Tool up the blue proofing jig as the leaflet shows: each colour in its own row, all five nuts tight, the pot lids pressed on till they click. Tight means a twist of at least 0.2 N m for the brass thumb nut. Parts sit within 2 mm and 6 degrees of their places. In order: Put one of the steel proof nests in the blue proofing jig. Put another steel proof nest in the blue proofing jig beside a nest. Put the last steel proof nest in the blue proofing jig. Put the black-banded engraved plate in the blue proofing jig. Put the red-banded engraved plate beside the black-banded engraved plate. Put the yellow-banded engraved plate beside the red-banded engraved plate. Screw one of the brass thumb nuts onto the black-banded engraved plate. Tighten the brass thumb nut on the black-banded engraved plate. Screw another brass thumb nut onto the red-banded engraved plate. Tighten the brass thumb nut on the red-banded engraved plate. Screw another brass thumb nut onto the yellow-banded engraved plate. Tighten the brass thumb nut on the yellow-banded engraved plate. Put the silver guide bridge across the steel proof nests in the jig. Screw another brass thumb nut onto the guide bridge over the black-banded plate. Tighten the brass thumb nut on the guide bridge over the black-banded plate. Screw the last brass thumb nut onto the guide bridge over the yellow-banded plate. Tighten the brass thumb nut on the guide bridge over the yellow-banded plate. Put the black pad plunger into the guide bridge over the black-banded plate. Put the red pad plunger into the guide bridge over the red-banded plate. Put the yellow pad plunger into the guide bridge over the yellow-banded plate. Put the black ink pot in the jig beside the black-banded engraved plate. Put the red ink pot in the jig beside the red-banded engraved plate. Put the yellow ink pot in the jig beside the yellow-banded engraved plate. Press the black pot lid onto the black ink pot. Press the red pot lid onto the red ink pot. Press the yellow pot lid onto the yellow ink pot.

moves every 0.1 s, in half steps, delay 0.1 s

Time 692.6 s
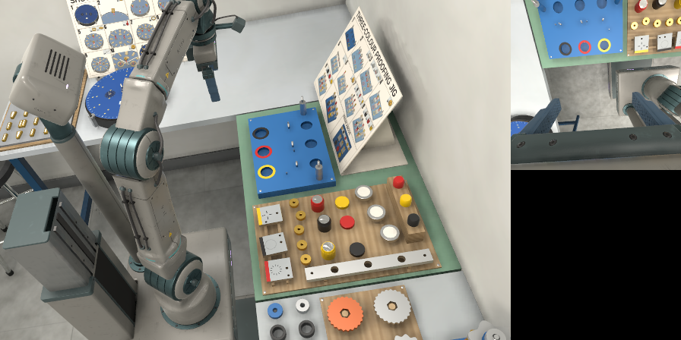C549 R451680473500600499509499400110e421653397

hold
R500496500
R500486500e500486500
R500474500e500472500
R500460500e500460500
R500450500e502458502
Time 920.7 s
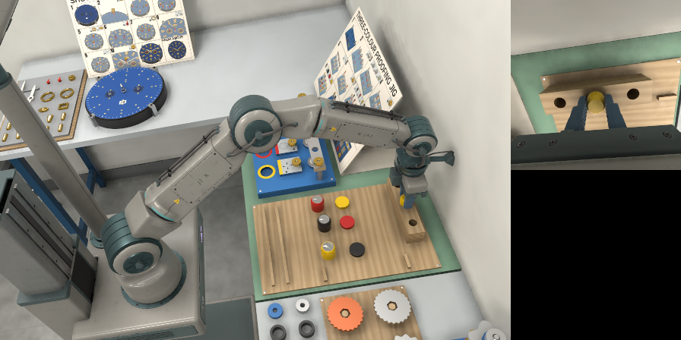C549 R561748421500600500504500400026e477661416

R496416501
R486420510
R470428524
R449446546500498500500
R431464561e441452532
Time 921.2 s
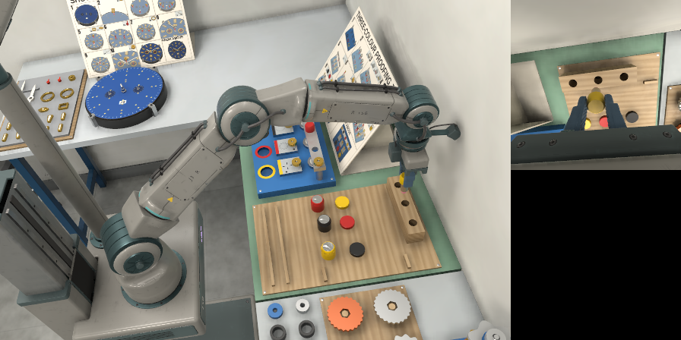C549 R558727424500600500504500400026e472653415

R422476568500498502500
R420480568500498502500
R420480566500496500500
R420480568
R420484570500498500500
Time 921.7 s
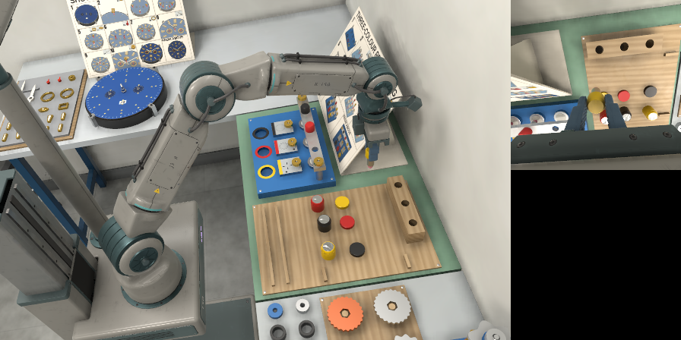C549 R539720441500600500507500400026e455641422

R420494570
R420506570500498502500
R422518566
R431532559500498500500
R443538551
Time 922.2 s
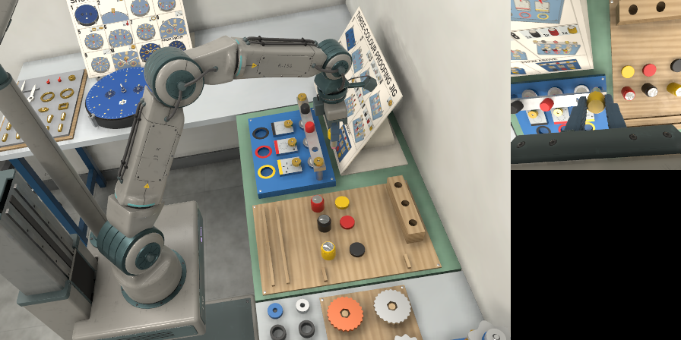C549 R519720459500600499508499400026e442634426

R457534537
R472526525
R486514512
hold
hold
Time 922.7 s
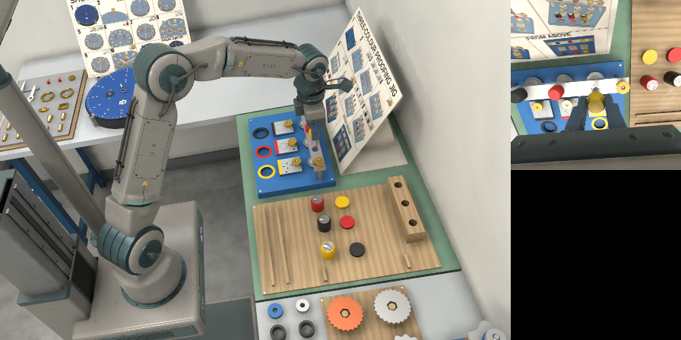C549 R509728468500600499509499400026e437634429

hold
R500506498
R500512498
R500514500
R500512500
R500516500
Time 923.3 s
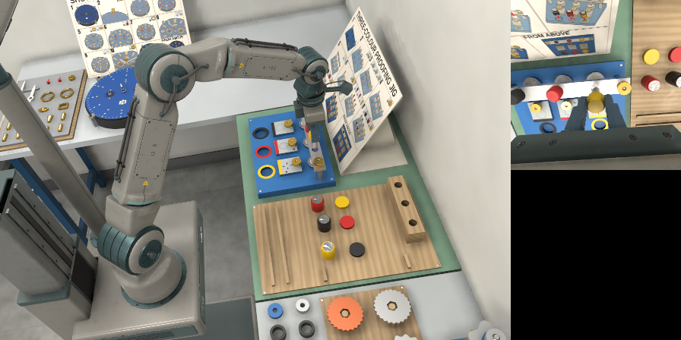C549 R509730467500600499509499400026e438635429

R500522500e502508512
R500526500
R500526500
R500526498
R500528498
